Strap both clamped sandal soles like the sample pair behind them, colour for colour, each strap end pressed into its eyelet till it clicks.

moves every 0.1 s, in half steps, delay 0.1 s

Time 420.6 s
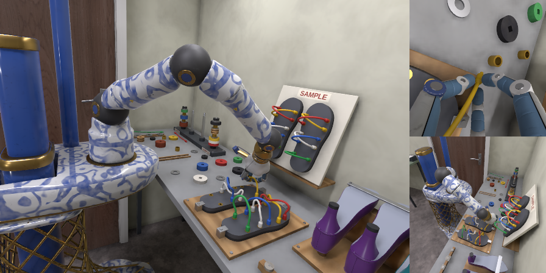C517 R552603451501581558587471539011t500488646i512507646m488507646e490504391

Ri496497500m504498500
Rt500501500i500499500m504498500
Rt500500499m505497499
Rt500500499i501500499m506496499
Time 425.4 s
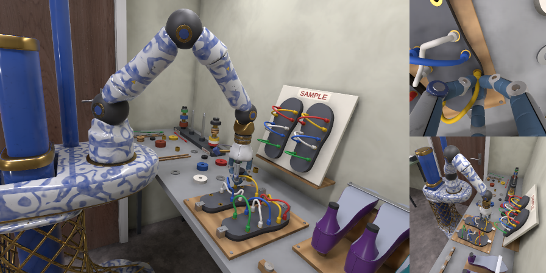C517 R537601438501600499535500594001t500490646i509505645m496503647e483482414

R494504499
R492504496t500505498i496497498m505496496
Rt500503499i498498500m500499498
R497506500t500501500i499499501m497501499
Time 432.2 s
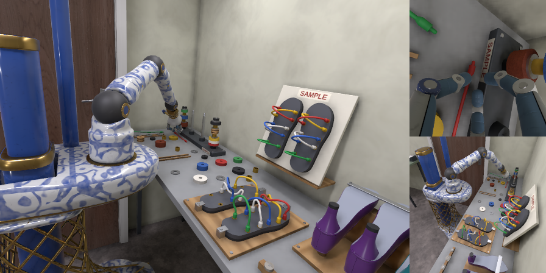C517 R461608611508576564591468527022t500481646i516509646m484509646e442509507

R499526508
R501514504
hold
Ri499500500m501500500
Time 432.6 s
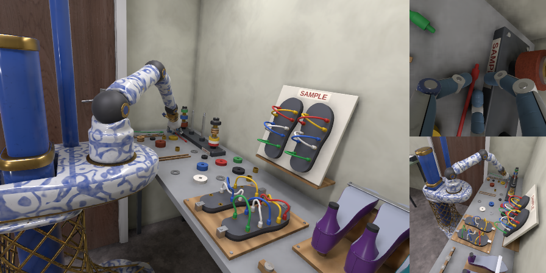C517 R461612613508575566591467527021t500482646i516509646m484509646e443514509

Rt500503499i495497498m505498498
Rt500508497i488493494m512494494
Rt500519490i476486484m524486484
R500502500t500528482i467481471m533481471
R500500500i474485476m528484475
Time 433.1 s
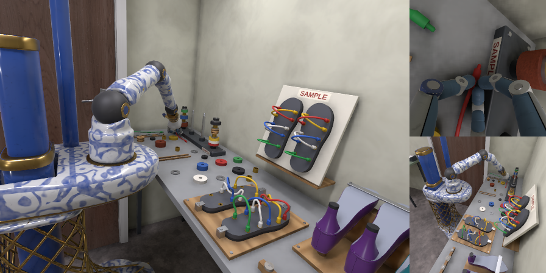C517 R461612613508575565591467527000t500489643i506503641m493504641e444515509

Rt500518488i481491485m522486482
R500500500t500513493i488495493m517490489
Rt500510495i492497496m512492492
Rm513492492
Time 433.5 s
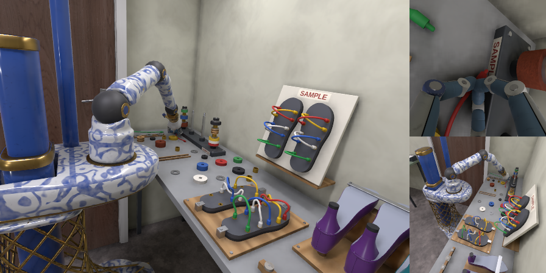C517 R461613613508575565591467527000t500490643i503500639m494504642e444515509

Rt500511494i490496494
Rt500511494
R500494500t500507496i494498497m509494494
R500490500t500499500i504504502m499499500
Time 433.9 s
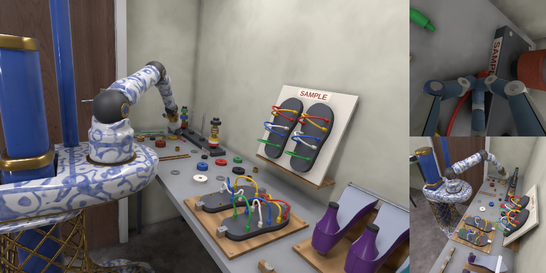C517 R461613613508575565591467527000t500490644i504500640m494505643e444515509

R500486497t500493503i511508506m492504504
R499484493t500492503i512509506m490505504
R500482490
R498482488m496502501
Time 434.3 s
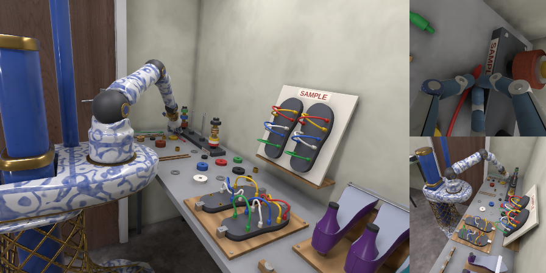C517 R461610612508575565591467527013t500484646i512507645m488507645e443513508

R499488493t500499500
hold
hold
hold
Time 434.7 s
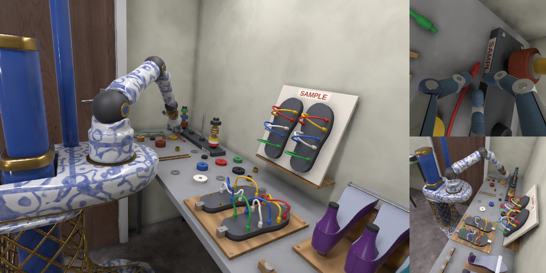C517 R461608611508575565591467527021t500482647i516509647m484509646e444510507

R499508506500494500500
R500518510500488500500
R502522512500488500500
R502518509500490500500
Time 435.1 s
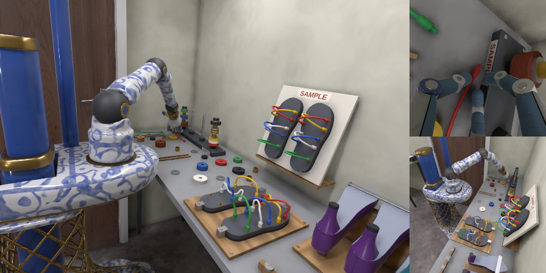C517 R460610612505575566589467530021t500481647i516509647m484509646e446512508

R501510504
R501504502500496500500
hold
hold
